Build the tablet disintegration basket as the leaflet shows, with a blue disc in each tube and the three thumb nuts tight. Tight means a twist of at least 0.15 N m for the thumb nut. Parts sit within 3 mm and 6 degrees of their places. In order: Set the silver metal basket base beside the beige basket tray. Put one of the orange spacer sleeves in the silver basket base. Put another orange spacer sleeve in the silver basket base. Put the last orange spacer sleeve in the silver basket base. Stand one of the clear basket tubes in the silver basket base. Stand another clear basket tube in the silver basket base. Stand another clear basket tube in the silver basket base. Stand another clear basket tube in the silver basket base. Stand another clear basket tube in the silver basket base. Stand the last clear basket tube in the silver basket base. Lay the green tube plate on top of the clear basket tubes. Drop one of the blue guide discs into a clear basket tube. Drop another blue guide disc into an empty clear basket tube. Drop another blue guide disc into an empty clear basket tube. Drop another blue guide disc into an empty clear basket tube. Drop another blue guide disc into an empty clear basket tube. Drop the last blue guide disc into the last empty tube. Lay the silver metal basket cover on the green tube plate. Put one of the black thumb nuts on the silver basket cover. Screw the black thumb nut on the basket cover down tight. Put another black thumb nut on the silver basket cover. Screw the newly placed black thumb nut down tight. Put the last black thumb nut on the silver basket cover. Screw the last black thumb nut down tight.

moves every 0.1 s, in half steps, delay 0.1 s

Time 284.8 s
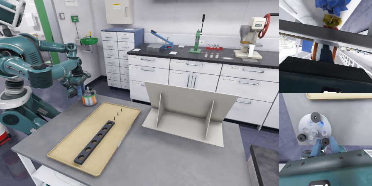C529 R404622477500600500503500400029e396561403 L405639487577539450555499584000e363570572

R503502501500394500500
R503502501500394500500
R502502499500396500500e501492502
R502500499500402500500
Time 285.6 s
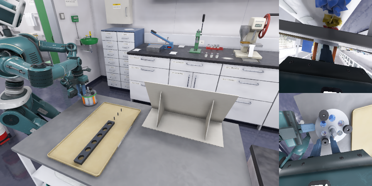C529 R405622477500600500593500462029e397560403 L405639487577539450555499584000e363570572

hold
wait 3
R501500502500516500486
R501500502500536500500
R503502501500564500500
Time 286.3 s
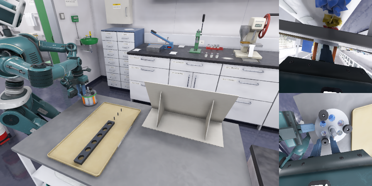C529 R404622477500600499589499455023e397560403 L405639487577539450555499584000e363570572

R503502501500590500500
R503502501500604500500
R503502501502606499500e498498496
R503502501500606500490
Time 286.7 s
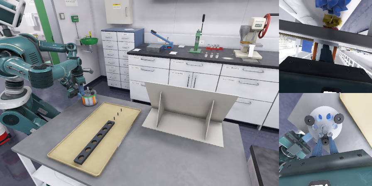C529 R404622477500600499552499414022e397561403 L405639487577539450555499584000e363570572

R503502501500606500500
R503502501500606500500
R503502501500604500500
R503502501500604500500e501498502
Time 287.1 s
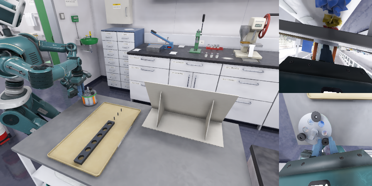C529 R404622477500600500467500406022e396562403 L405639487577539450555499584000e363570572

R503502501500606500500
R503502501500606500500
R503502501500606500500
R503502501500606500500
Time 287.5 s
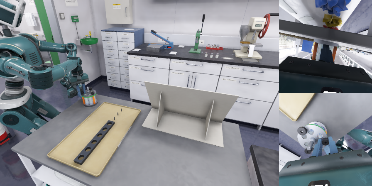C529 R404622477500600500415500447022e396562403 L405639487577539450555499584000e363570572

R503502501500606500500
R503502501500604500500e501496502
R503502501500604500500
R503502501500606500500
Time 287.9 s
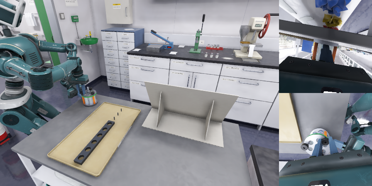C529 R404622477500600500405500531022e396562402 L405639487577539450555499584000e363570572

R503502501500606500500
R503502501498606501500
R503502501498606501500
R503502501500606500500
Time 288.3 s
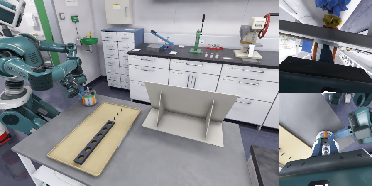C529 R404622477500600500447500584022e396563402 L405639487577539450555499584000e363570572

R503502501500606500500e500502500
R504502500500606500500
R504502500500604500500
R504502500500604500500
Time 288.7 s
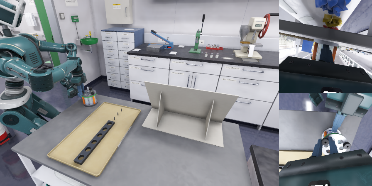C529 R404622477500600500531500595022e396565402 L405639487577539450555499584000e363570572

R504502500500606500500e500500500
R504502500500606500500
R503502501498598501500
R503502501498562501500
